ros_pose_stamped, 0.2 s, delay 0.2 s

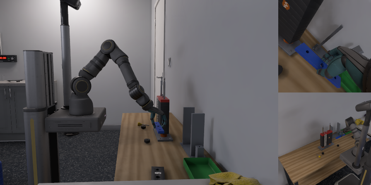R 483 -103 123, 4 3 -100, 100 3 5, 24, tips 12 21 104, 19 57 105, 5 57 105. Base. Camera 346 -1184 438, 3 99 -13, 100 -3 0
pose: {position: {x: 0.4830, y: -0.1029, z: 0.1232}, orientation: {x: 0.695, y: 0.719, z: 0.025, w: 0.007}}
gripper: {position: 0.0237}
thumb: {thumb_x: 0.0116, thumb_y: 0.0208, thumb_z: 0.1042}
index: {index_x: 0.0194, index_y: 0.0570, index_z: 0.1053}
middle: {middle_x: 0.0052, middle_y: 0.0573, middle_z: 0.1048}
base: {forward: 0.0000, left: 0.0000, turn_left: 0.000}

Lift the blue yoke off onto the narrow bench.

pose: {position: {x: 0.4950, y: -0.1414, z: 0.0346}, orientation: {x: 0.692, y: 0.722, z: 0.029, w: 0.010}}
gripper: {position: 0.0087}
thumb: {thumb_x: 0.0151, thumb_y: 0.0538, thumb_z: 0.0903}
index: {index_x: 0.0174, index_y: 0.0391, index_z: 0.0992}
middle: {middle_x: 0.0045, middle_y: 0.0411, middle_z: 0.0978}
base: {forward: -0.0001, left: 0.0000, turn_left: 0.000}
